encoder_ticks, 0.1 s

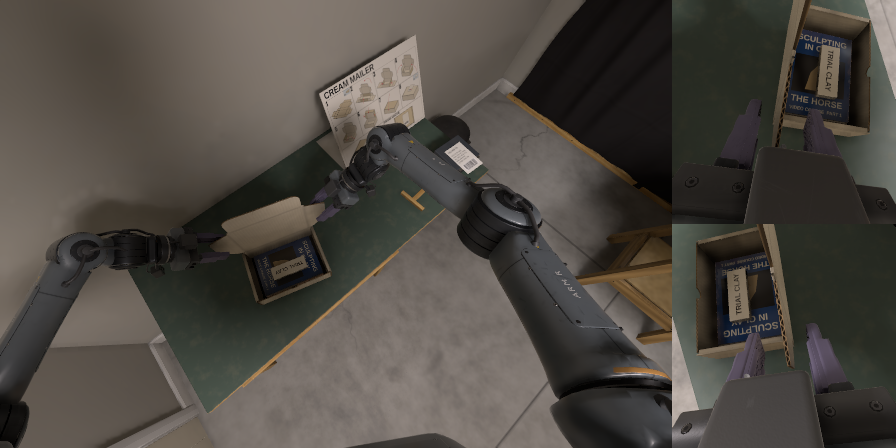R joints 63 12 -77 42 -68 23 9, 552 -6 173, -18 69 -70, 97 25 -1, 44. L joints 23 53 -33 86 -65 9 23, 478 271 174, 17 -69 -70, -97 -26 1, 44. Torso joints 757. Base. Head -8 68. Camera 216 -8 885, 37 -5 -93, -14 -99 0
2767,2190,1175,2531,1280,2307,2155,44,2311,2654,1677,3024,1313,2149,2305,44,757,0,0,2048,1957,2822

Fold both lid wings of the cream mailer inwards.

2767,2190,1175,2531,1280,2306,2155,4,2311,2654,1677,3024,1313,2149,2305,4,757,0,0,2048,1957,2822
